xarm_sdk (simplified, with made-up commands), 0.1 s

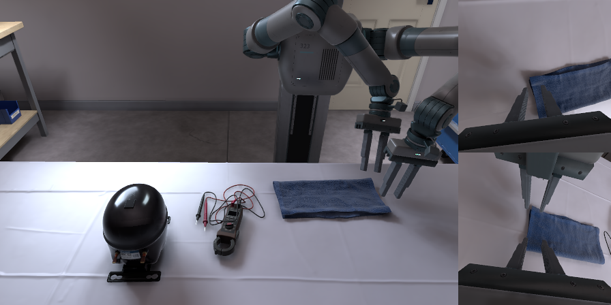R 545 140 74, 50 -10 -86, 13 -97 19, 37. L 657 169 70, 2 -16 -99, 6 -99 16, 35. Camera 1460 -239 733, -83 -7 -56, -8 100 0
right.set_servo_cartesian([545.0, 139.7, 73.8, 167.7, -28.3, 13.7])
right.set_gripper_position(243)
left.set_servo_cartesian([657.3, 168.7, 70.2, 170.8, -0.4, 3.5])
left.set_gripper_position(229)

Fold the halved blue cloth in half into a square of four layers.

right.set_servo_cartesian([544.9, 154.7, 60.4, 169.7, -30.0, 9.7])
left.set_servo_cartesian([655.6, 168.4, 56.8, 170.8, 0.2, 7.0])
